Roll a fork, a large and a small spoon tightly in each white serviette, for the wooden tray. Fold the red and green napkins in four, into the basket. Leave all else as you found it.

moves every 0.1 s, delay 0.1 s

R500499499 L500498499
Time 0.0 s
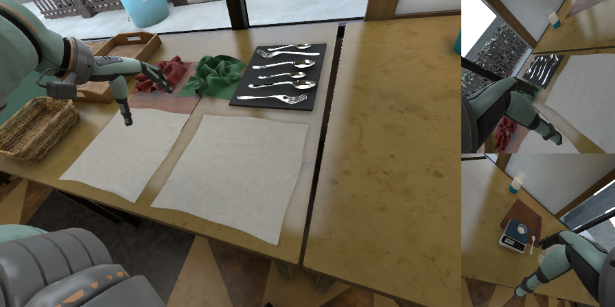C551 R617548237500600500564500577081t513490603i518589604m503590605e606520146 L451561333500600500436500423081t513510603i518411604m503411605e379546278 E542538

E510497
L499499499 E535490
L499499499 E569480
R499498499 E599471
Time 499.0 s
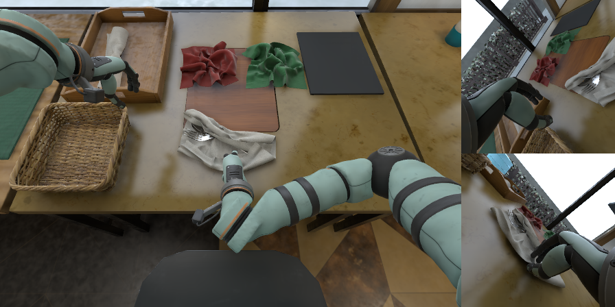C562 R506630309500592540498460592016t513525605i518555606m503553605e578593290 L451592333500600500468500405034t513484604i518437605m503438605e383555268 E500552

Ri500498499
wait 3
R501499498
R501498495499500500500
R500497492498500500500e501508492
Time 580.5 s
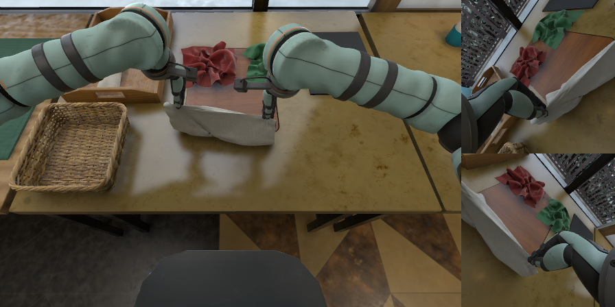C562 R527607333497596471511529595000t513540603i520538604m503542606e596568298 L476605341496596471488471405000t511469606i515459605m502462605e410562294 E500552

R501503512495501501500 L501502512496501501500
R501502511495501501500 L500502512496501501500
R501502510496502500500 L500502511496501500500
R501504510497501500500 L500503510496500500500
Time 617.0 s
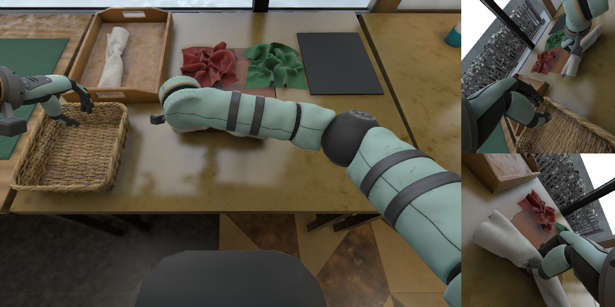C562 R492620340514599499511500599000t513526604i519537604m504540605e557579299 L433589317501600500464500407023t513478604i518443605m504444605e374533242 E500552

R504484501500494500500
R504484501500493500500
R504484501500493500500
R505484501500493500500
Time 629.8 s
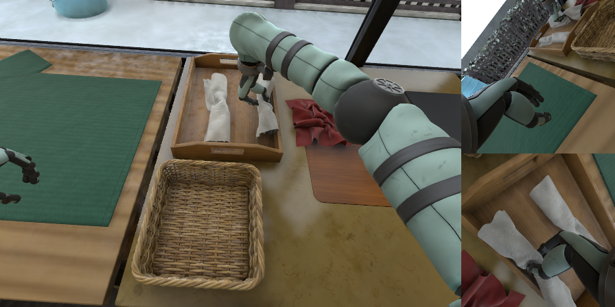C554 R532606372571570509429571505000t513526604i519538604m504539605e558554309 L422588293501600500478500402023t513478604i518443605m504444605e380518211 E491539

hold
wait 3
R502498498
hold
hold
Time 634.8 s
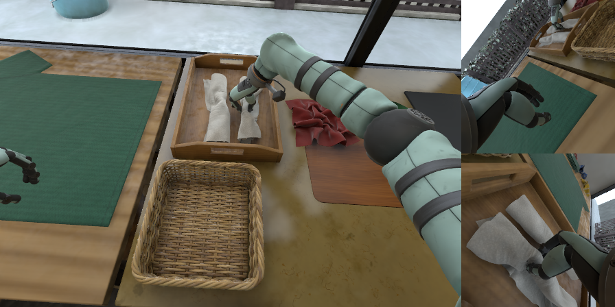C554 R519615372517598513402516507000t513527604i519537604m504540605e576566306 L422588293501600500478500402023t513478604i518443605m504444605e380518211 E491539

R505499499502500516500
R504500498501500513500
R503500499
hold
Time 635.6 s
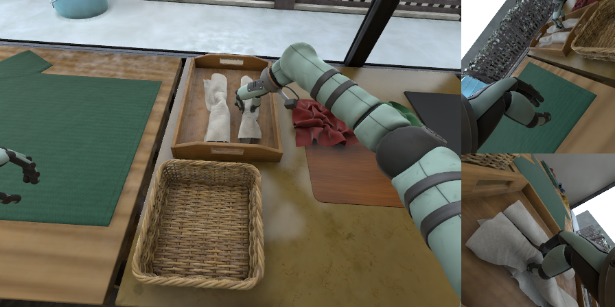C554 R520614372497599514400496507000t513527604i519538604m504540605e581571304 L422588293501600500478500402023t513478604i518443605m504444605e380518212 E491539

hold
hold
hold
hold
hold
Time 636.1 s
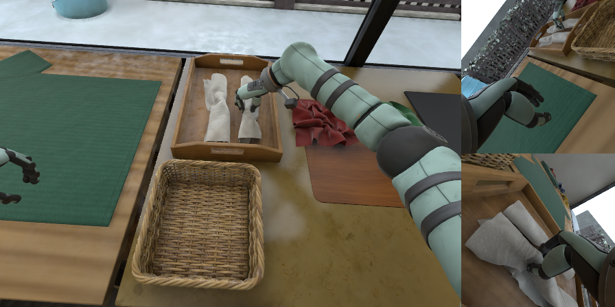C554 R520614372498599514400497507000t513527604i519538604m504540605e581570304 L422588293500600500478500402023t513478604i518443605m504444605e380518212 E491539

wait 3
Rt501508498i498498499m499501500
Rt500497500i500511502m499513501
Rt500487501i499526502m499522501
Rt500484500m500525500
Rt500485500i499520499m500516499
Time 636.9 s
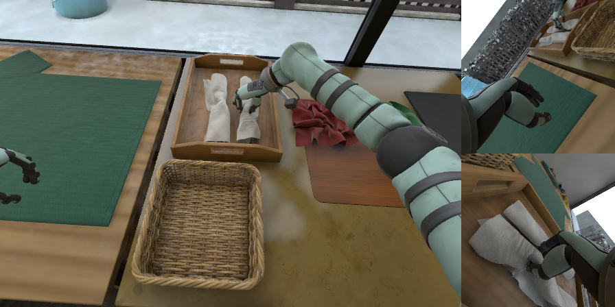C554 R520614372498599514400497507021t513521605i519553606m503555606e581570304 L422588293500600500478500402023t513478604i518443605m504444605e380518212 E491539

Rt500493500i499509499
Rt500498500
Ri500501500
Rt500501500
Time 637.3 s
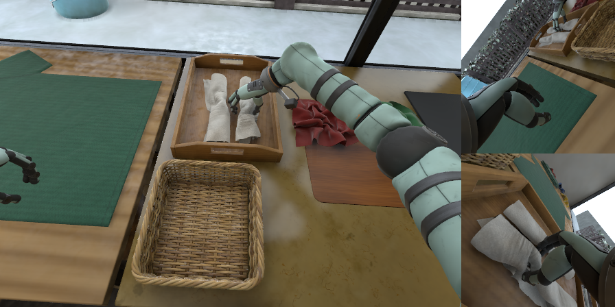C554 R520614372498599514400496507042t513512604i518566605m503567605e581570304 L422588293500600500478500402023t513478604i518443605m504444605e380518211 E491539

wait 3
R501496498
R501495498
R500494498
R500492498
R501491498
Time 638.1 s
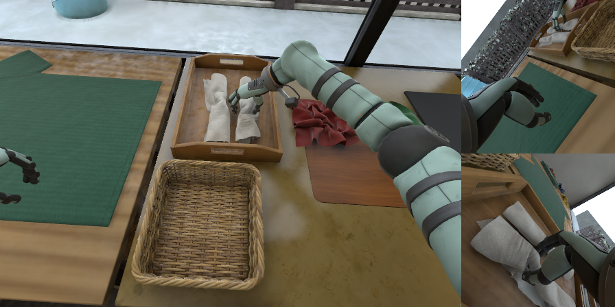C554 R520613372498599514400496507042t513512604i518566605m503567605e582570304 L422588293500600500478500402023t513478604i518443605m504444605e380518211 E491539

R501491498
R501489497
R501485496500500499500
R500483496500500498500
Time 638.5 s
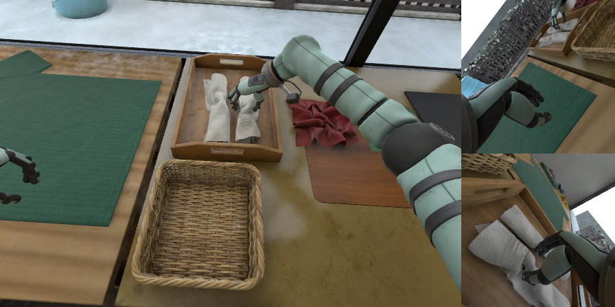C554 R520609371498599514400497507042t513512604i518566605m503567605e584568304 L422588293500600500478500402023t513478604i518443605m504444605e380518211 E491539

R500483496
R501483496500500499500
R501484496500500498500
R501484494500502497500
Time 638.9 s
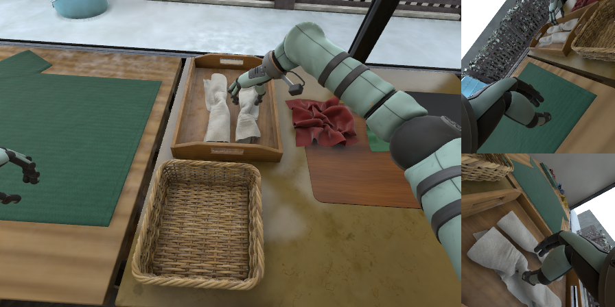C554 R520602370500599514400499507042t513512604i518566605m503567605e585564305 L422588293500600500478500402023t513478604i518443605m504444605e380518212 E491539

R501483493499505495500
R501483493499506494500
R500483494499506494500
R500484494499506494500
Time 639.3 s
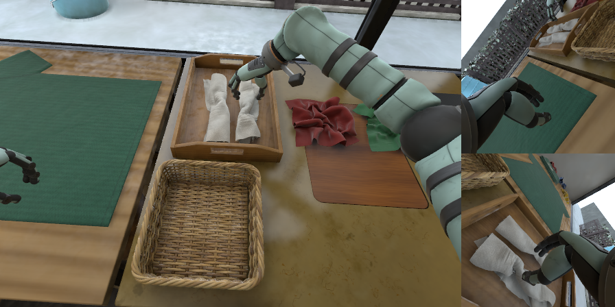C554 R520595368509599513401507514042t513512604i518566605m503567605e586558306 L422588293500600500478500402023t513478604i518443605m504444605e380518212 E491539

R501484494499506494500
R501490496
hold
hold
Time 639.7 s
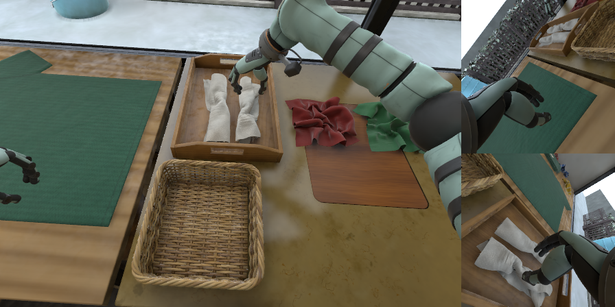C554 R521591366516598511403514521042t513512604i518566605m503567605e586555307 L422588293500600500478500402023t513478604i518443605m504444605e380518212 E491539

R501498499
hold
R501496496500503500500t500505500i500495500m500495500 L501497499500499500500t500504500i500496500m500496500
R501494493499508501500 L502495503500498500500
R501492491499512502500t500505500i500495500 L503493505500497500500
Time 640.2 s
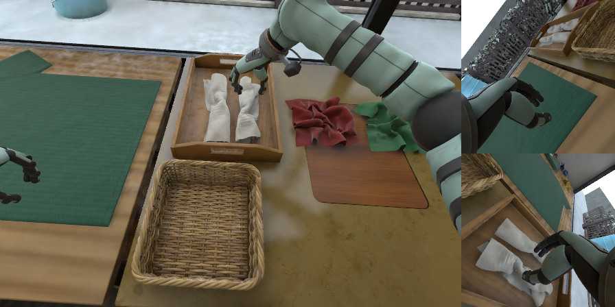C554 R521590365516598510404513526036t513515604i518563605m503563605e588554306 L423587294501600500480500402028t513481604i518440605m504441605e379521212 E491539

R501491491500513503500t500502500i500499500m500500501 L503492506500496500500
R502490491500513503500t500506499i500496499m500499500 L503492506500496501500
R502491490499513502500t500501500i500499500m500499500 L503493506501496501500
R502491490499513502500t500505499i500496499m500497499 L503493506501496500500
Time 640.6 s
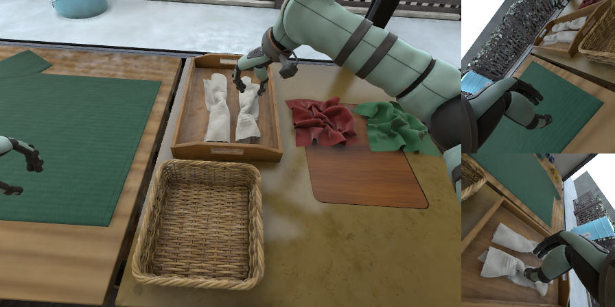C554 R521586361515599506411510545029t513519604i518560605m503562605e593552305 L424585297500600500486500401030t513482604i518439605m504440605e375531216 E491539

R502491490499513502500t500498500i500501500m501500500 L503493506500497500500
R501491490499513502500t500499500m500499500 L504493506500497500500
R501491491499513502500i500502501 L504492507500496500500
R502491491499513503500 L503492507500496501500
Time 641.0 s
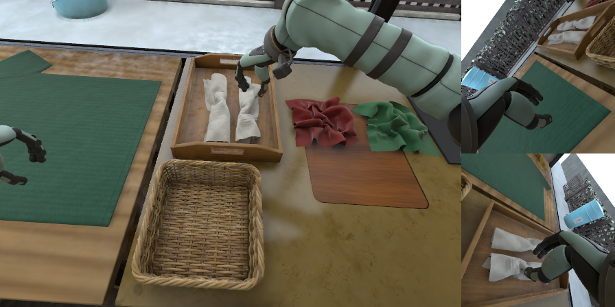C554 R521583357512599502422508562029t513519604i518560605m504561605e596549303 L425582301500600500491500400030t513482604i518439605m504440605e374538221 E491539

R502491491499513503500 L503493507500497501500
R500492489499512502500 L509494508500496500500
R499495487500513502500 L519496511501496500500
R498497485501513502500 L525497514501496500500
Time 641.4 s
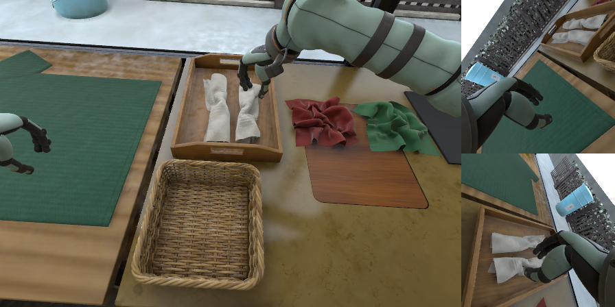C554 R521580353509600500435506576029t513518604i518561606m503560605e599546303 L429580305500600500497500400030t513482604i518439605m504440605e375544230 E491539

R497498485501513502500 L527497514500495500500
R497498486500513502500 L528497514500495500500
R498497485500513502500 L528497514501496500500
R498497485501513502500 L527497514501496500500
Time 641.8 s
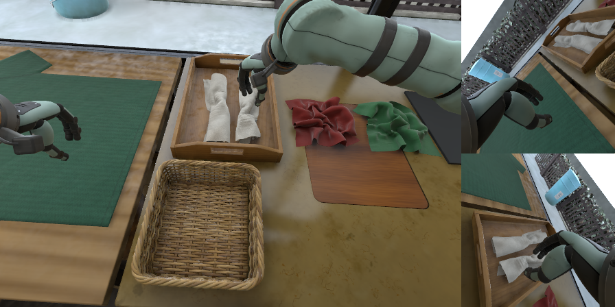C554 R520580346506600499451503587029t513518604i518561606m503560605e599543302 L441580312500600500504500400030t513482604i518439605m504440605e381550247 E491539

R497497485501514502500 L526498514500496500500
R496497485500514502500 L526498514500495500500
R496498485500513502500 L527497514500495500500
R497497485501513502500 L527497514501496500500
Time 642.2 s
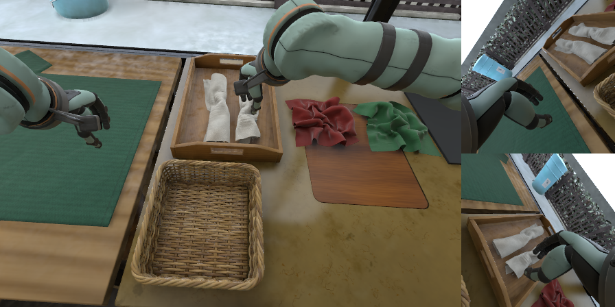C554 R518579340502600500470501596029t513518604i518561606m503560605e598540303 L452579319500600499511499401030t513482604i518439605m504440605e390551262 E491539

R498497485501513502500 L527497514501496500500e525504527
R498498488500510502500 L521498510501497500500
R499498494500505501500 L510498504
hold
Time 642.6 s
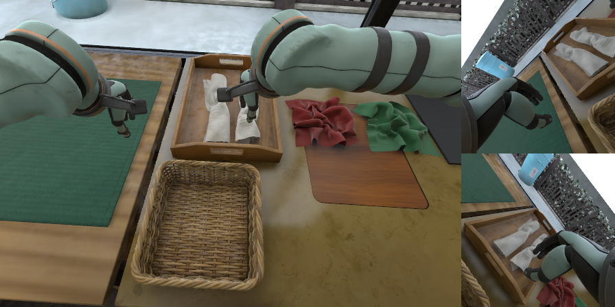C554 R517579336500600500485500599029t513518604i518561606m503560605e595537303 L461579324499600500515500401030t513482604i518439605m504440605e397551271 E491539

hold
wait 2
R500499499
R499499499
R499499499
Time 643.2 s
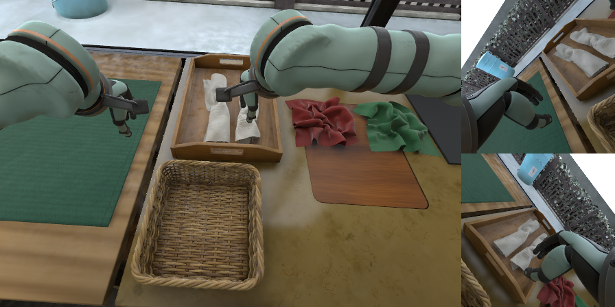C554 R517579336500600500484500599029t513518604i518561606m503560605e595537303 L461579324499600500515501401030t513482604i518439605m504440605e397551270 E491539

hold
L500498499500499500500
hold
hold
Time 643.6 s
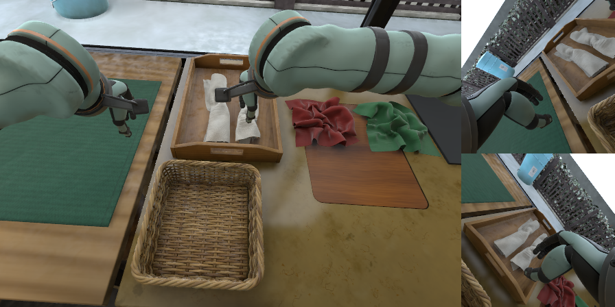C554 R517579336500600500484500599029t513518604i518561606m503560605e595537303 L461579324500600500516500401030t513482604i518439605m504440605e398551271 E491539

B498494497
B494483492
L504498498 B490471487
B487460483
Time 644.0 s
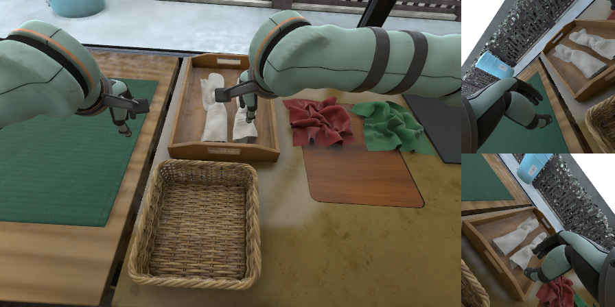C554 R518579336501600500485500599029t513518604i518561606m503560605e601537302 L461580324500600500516500401030t513482604i518439605m504440605e403551271 E491539

B484451479
B482445476
B480442474
B480441474
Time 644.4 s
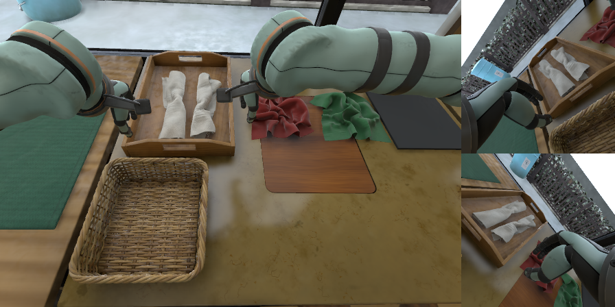C554 R517579336500600500485500599029t513518604i518561606m503560605e600537301 L461579324500600500516500401030t513482604i518439605m504440605e402551271 E491539

B480443474
B482446476
B484453479
B487462483
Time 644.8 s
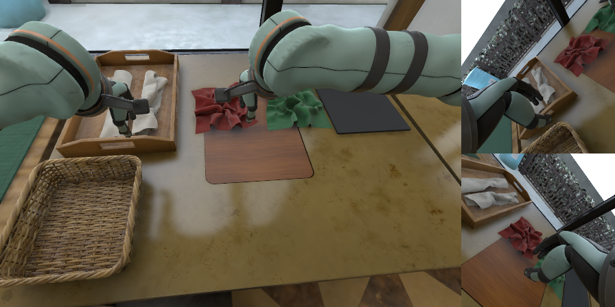C554 R517579336500600500484500599029t513518604i518561606m503560605e597537302 L460579324499600500516501401030t513482604i518439605m504440605e399551271 E491539

B491472487
B495483493
hold
hold
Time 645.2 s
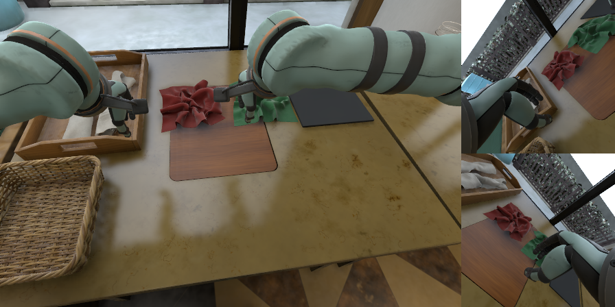C554 R516579336500600500484500599029t513518604i518561606m503560605e593538304 L460579324499600500516501401030t513482604i518439605m504440605e396551270 E491539

hold
hold
hold
hold
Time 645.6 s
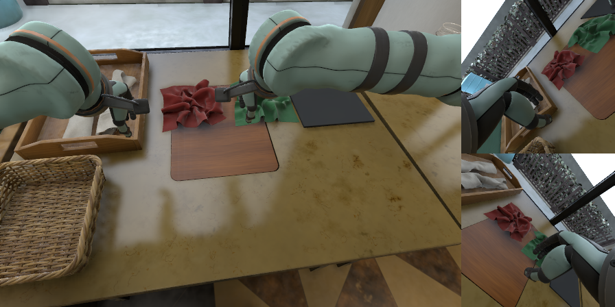C554 R517579336500600500484500599029t513518604i518561606m503560605e596537303 L461579324500600500516500401030t513482604i518439605m504440605e398551270 E491539

hold
hold
hold
E510505
